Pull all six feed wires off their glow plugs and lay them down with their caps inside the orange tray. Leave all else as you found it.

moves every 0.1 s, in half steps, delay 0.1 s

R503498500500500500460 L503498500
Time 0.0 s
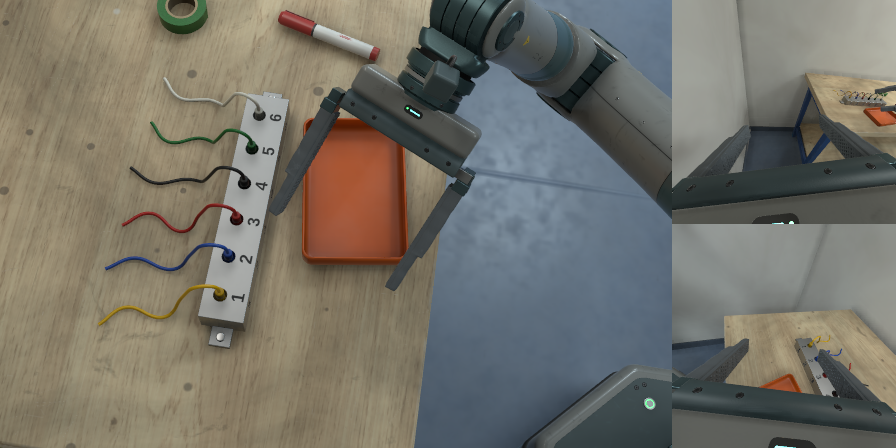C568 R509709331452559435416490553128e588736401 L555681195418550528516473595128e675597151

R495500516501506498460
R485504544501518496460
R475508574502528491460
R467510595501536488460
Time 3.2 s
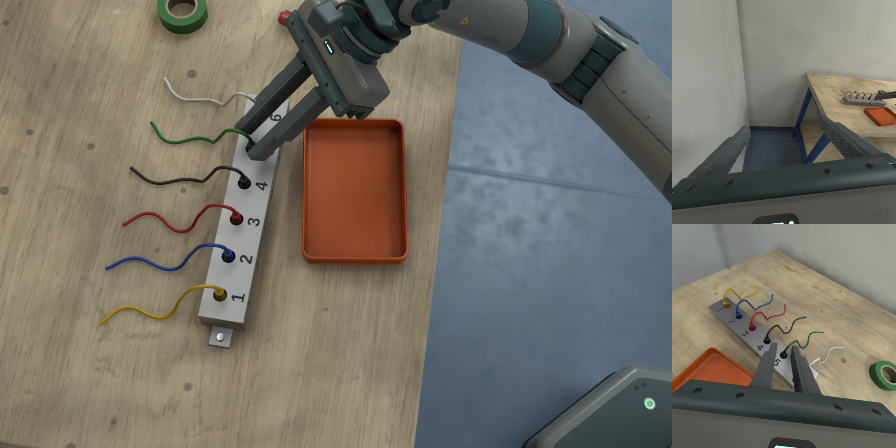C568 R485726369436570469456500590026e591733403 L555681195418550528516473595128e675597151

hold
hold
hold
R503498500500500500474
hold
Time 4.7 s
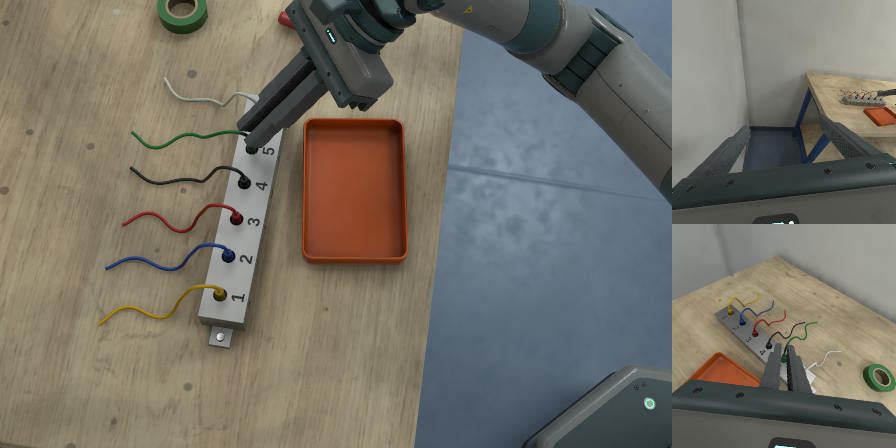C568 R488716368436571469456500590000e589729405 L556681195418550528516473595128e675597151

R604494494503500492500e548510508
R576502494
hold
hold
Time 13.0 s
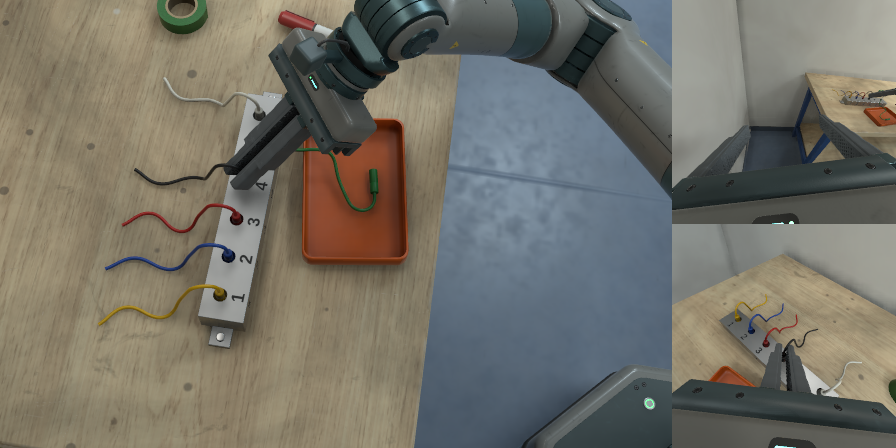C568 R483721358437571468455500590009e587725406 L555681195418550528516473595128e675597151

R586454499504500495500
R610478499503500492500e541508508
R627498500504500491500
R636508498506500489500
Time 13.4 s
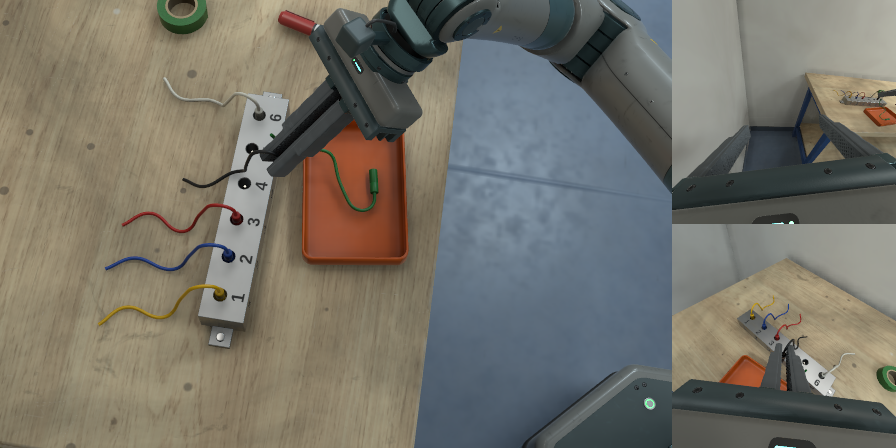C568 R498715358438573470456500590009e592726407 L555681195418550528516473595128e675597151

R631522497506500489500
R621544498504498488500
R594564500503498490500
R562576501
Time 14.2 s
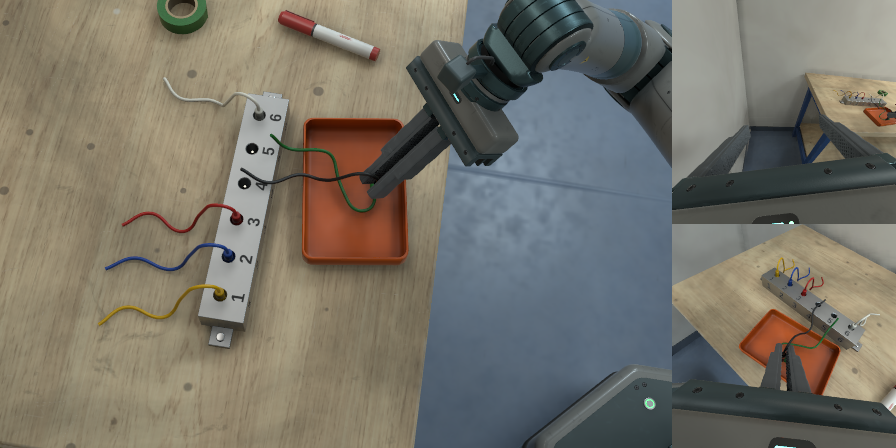C568 R521728357443577472456500590009e610738404 L556681195418550528516473595128e675597151

hold
R502508501
hold
R502500501500500500500
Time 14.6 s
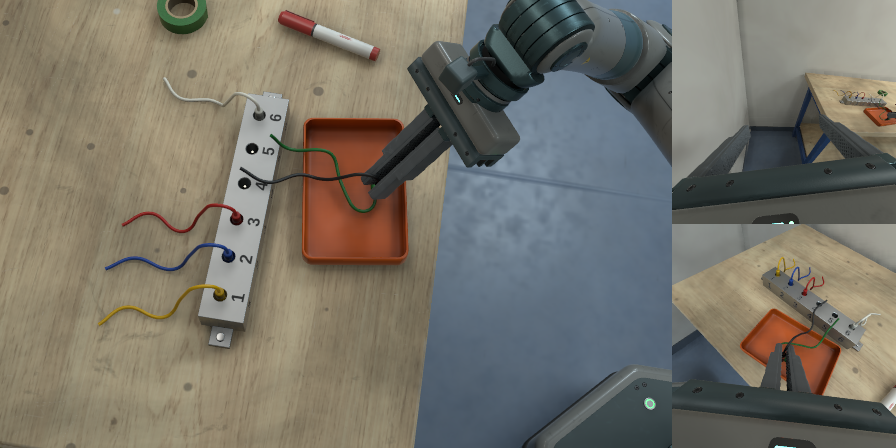C568 R521728357443577472455500590009e610737404 L556681195418550528516473595128e675597151

hold
hold
hold
hold
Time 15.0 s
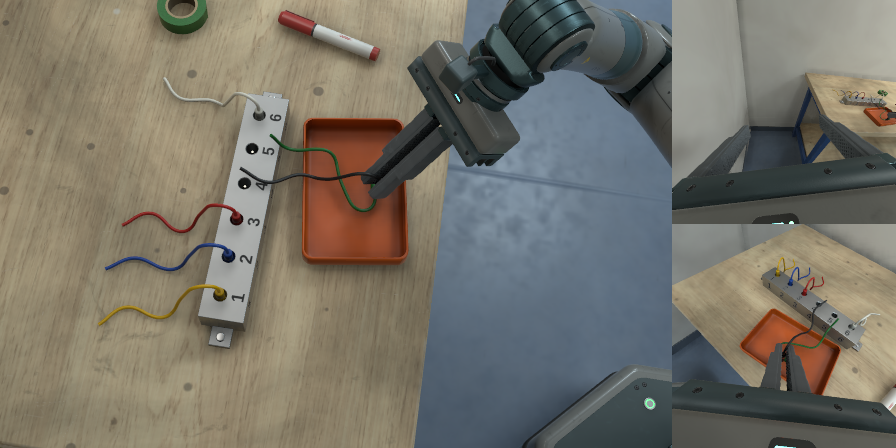C568 R521728357443577472455500590009e610738404 L555681195418550528516473595128e675597151

R503498500
hold
hold
hold
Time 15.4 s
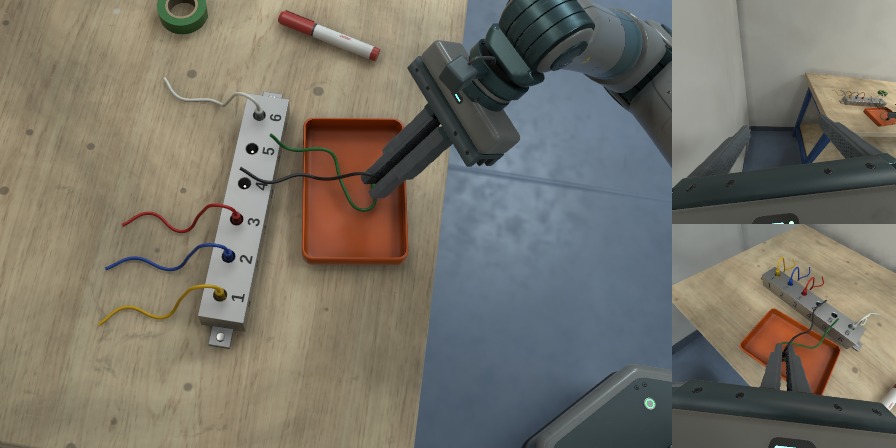C568 R521728357443577472455500590009e610737404 L555681195418550528516473595128e675597151

hold
R503498500500500500517
hold
hold
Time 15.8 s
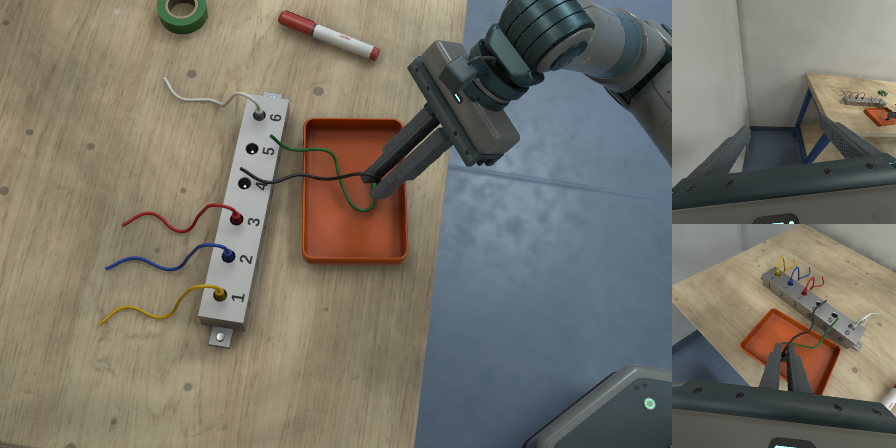C568 R521728357443577472455500590026e610737404 L555681195418550528516473595128e675597151

hold
R514494505
R535490516501500498500
R538470526500500500500
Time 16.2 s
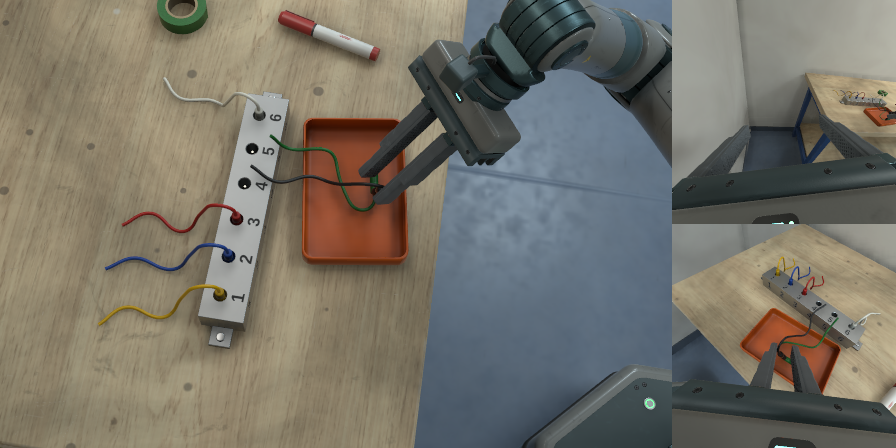C568 R523728358443578472455500590026e611737404 L555681195418550528516473595128e675597151

R519440529499500502500
R481426539498500506500
R444438553497500508500
R416462570496500509500
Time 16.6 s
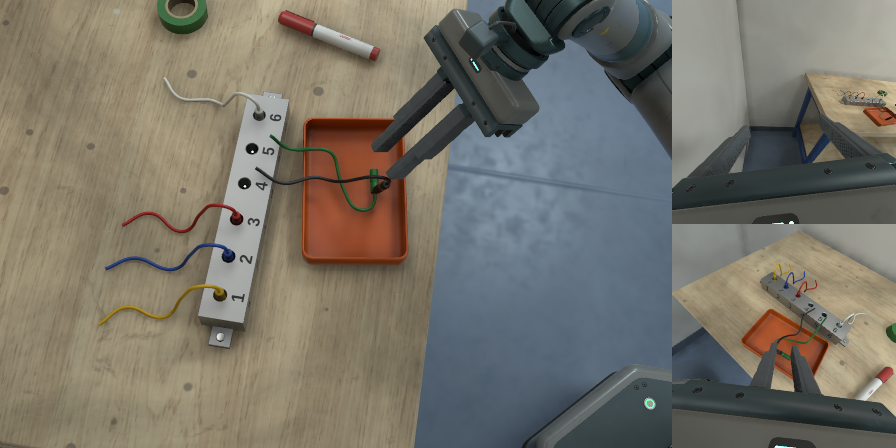C568 R522719364442576471455500590026e608733407 L555681195418550528516473595128e675597151

R405482579496500509500
R398492584494502511500
R397498583496502512500
R396514567497502510500
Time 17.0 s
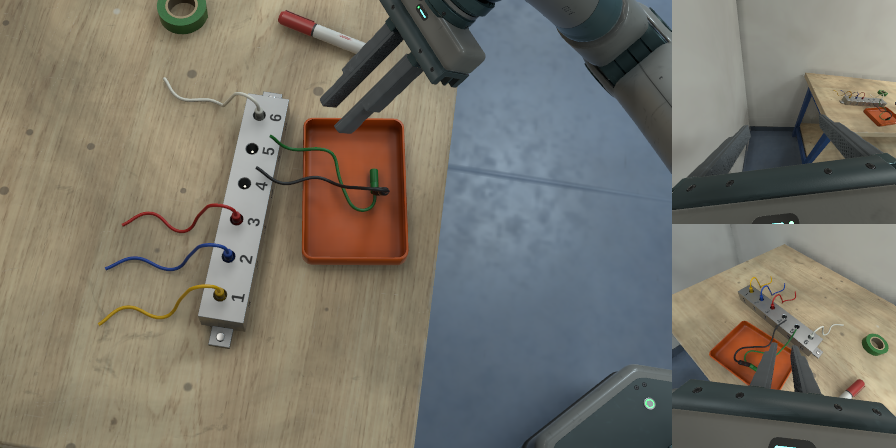C568 R506716377439572468455501589026e602732407 L555681195418550528516473595128e675597151

R395536542498502509500
R405552514
R423558493
R448546486
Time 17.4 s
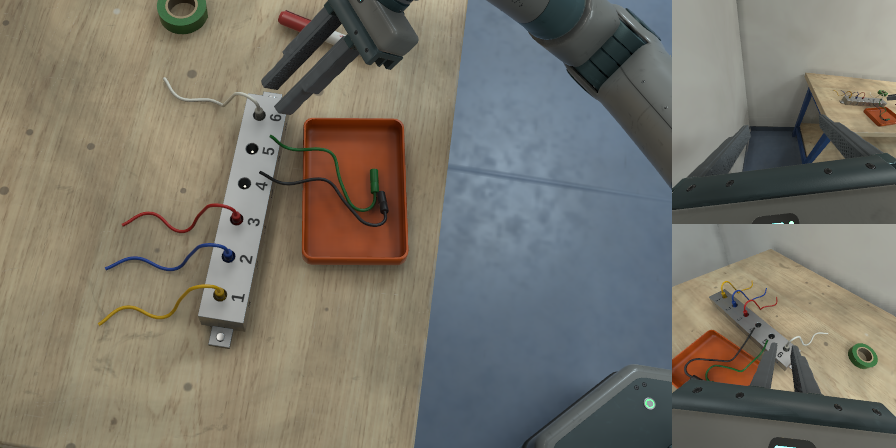C568 R490723381436570468455501589026e596732405 L555681195418550528516473595128e675597151

hold
R490510493
hold
hold
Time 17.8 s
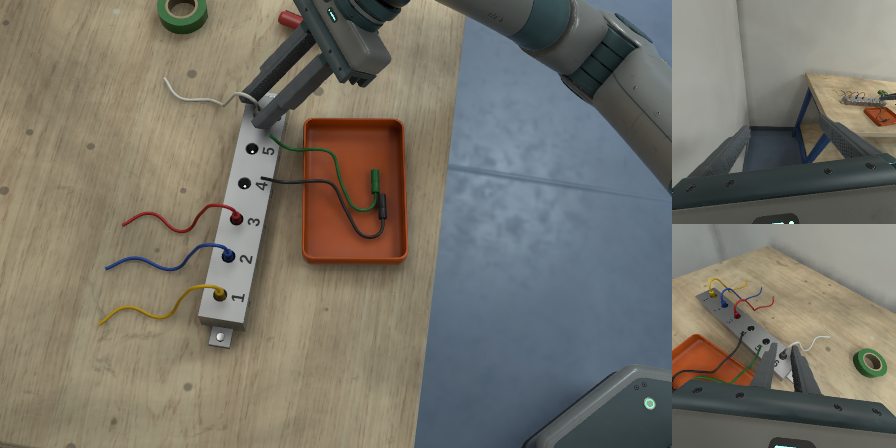C568 R486727380436570468456500590026e595733405 L555681195418550528516473595128e675597151

hold
R501498498499500502474
hold
R503498500
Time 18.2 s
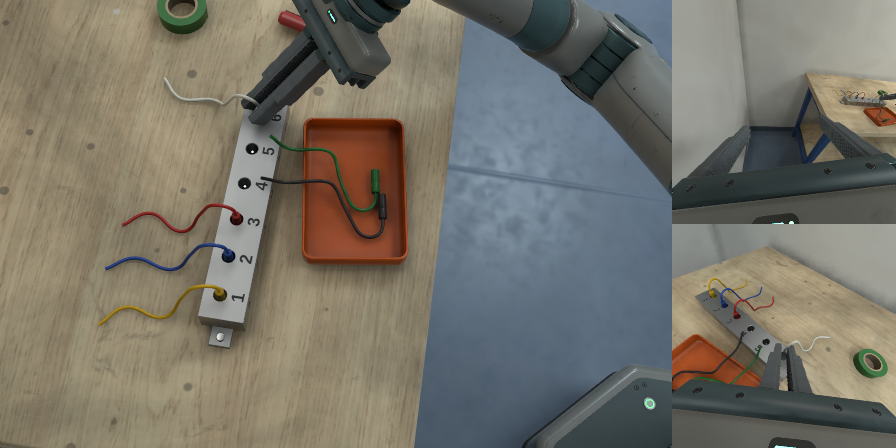C568 R486727380435569468456500590009e596733404 L555681195418550528516473595128e675597151

hold
R503496500
R503488500
R503474500
R504448498
R514420495502500501500
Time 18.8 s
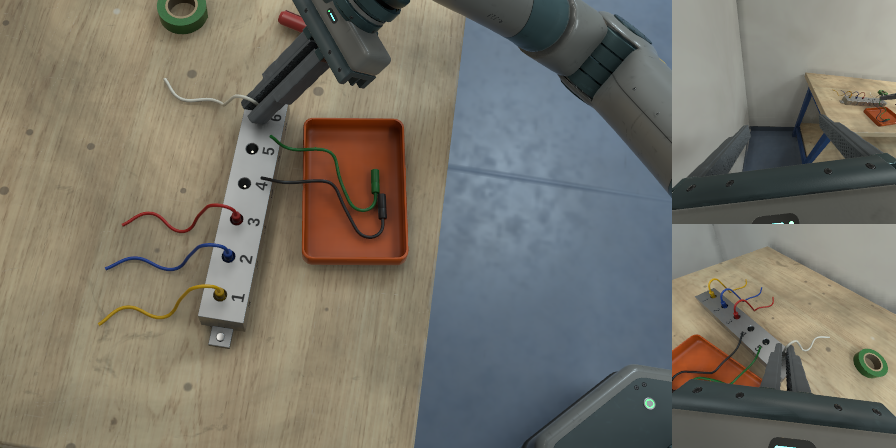C568 R486727380436570468456501590009e594732405 L555681195418550528516473595128e675597151

R550420487503500500500
R591450475504500495500e526490512
R623480469504500491500
R639500463504500491500
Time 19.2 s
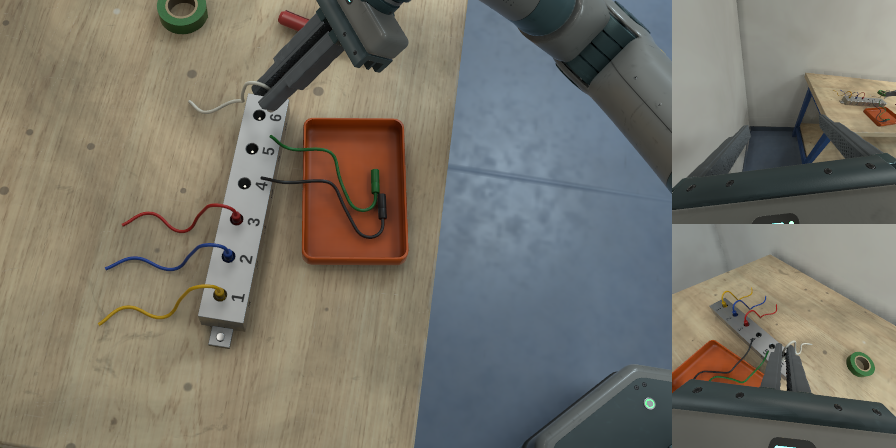C568 R494716378436571469456500590009e596730407 L555681195418550528516473595128e675597151

R642522463504498488500
R631544465504498488500e597528497
R596568474e605522496
R560580482503498492500e593524492
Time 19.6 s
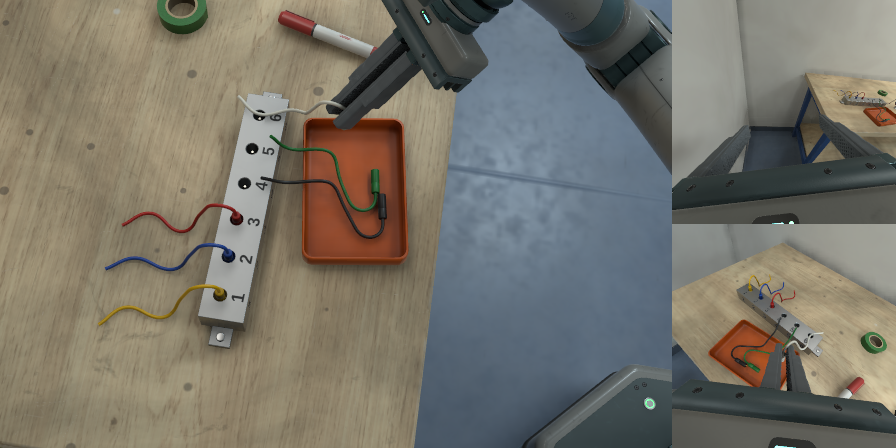C568 R515719372440575471456499590009e611734406 L555681195418550528516473595128e675597151

R530564493e560520490
hold
hold
hold
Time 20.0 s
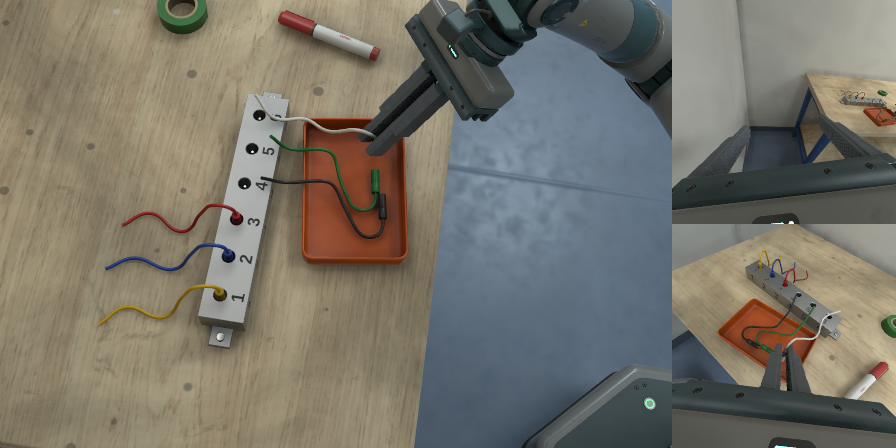C568 R520729371442577472456500590009e618737405 L555681195418550528516473595128e675597151

hold
hold
R503498500500500500517
hold
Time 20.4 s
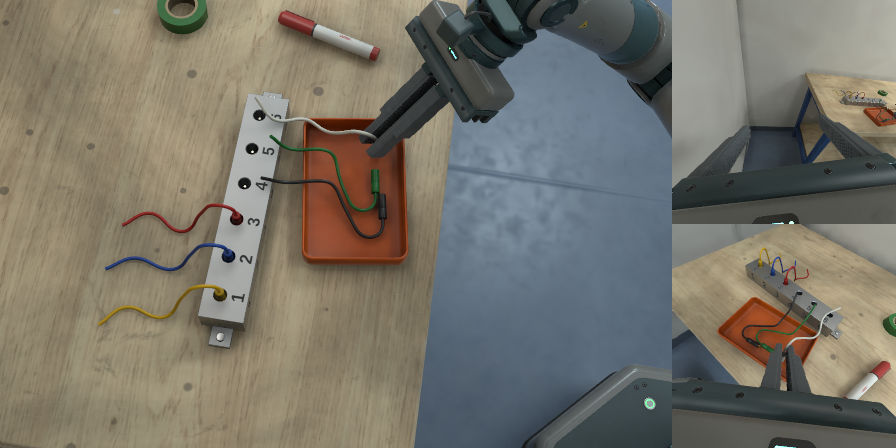C568 R521729371442577472456499590009e618737405 L555681195418550528516473595128e675597151

hold
hold
R514492505
R535482516
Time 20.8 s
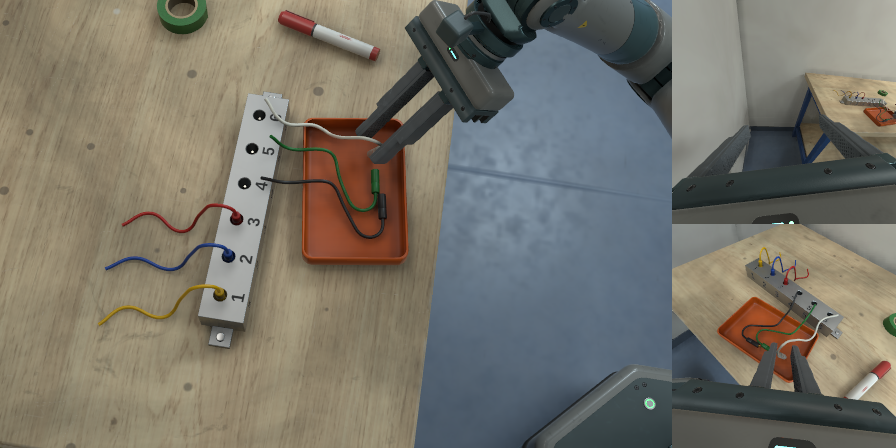C568 R521729371442577472456500590026e618737405 L555681195418550528516473595128e675597151

R538460516499500502500
R516428505498500503500
R475420479498500503500
R432436454496500505500
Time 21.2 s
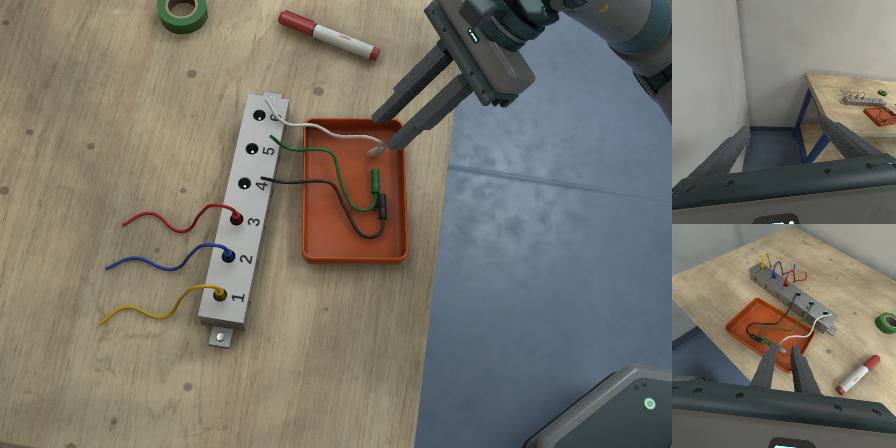C568 R524720372441576471456500590026e617733407 L556681195418550528516473595128e675597151

R402464437496500505500
R386482428497500508500
R383492426497500508500e408464504
R383496423497500508500e409458502
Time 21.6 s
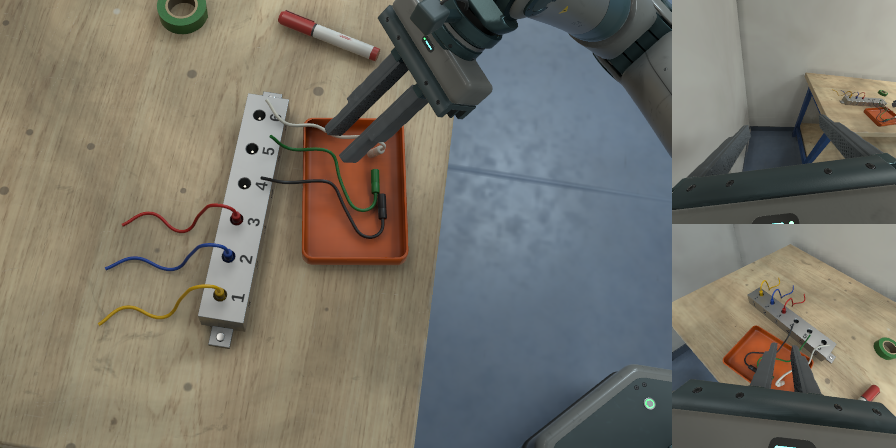C568 R507716362439574470456500590026e601726409 L555681195418550528516473595128e675597151

R385510427497500508500
R388532432
R401550442
R420558456499502504500
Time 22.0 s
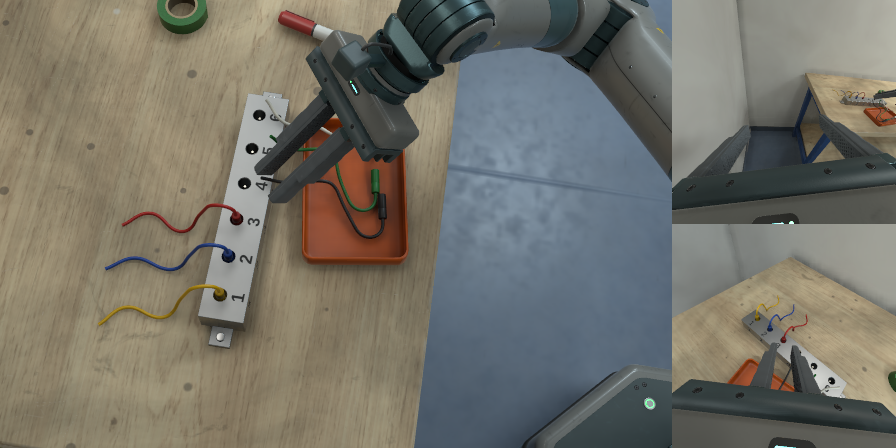C568 R488720350438572469455500589026e588721409 L555681195418550528516473595128e675597151

R444550471
hold
hold
R500502497
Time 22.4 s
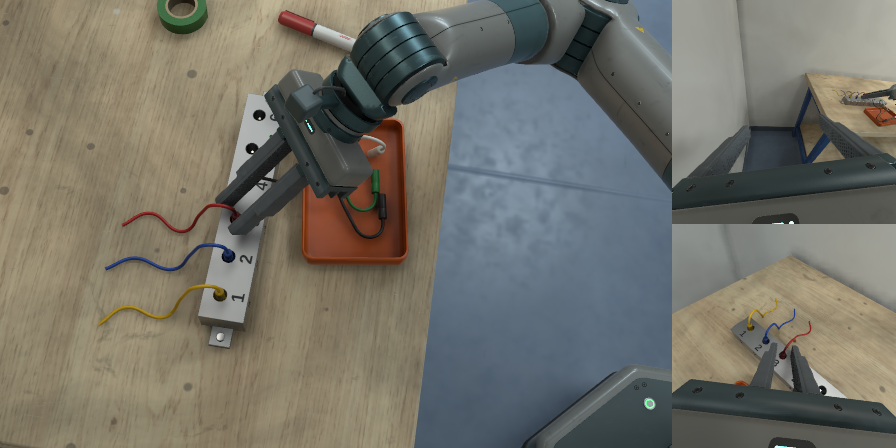C568 R481727347437571469456500590026e586721408 L555681195418550528516473595128e675597151

hold
hold
R503498500500500500474
hold
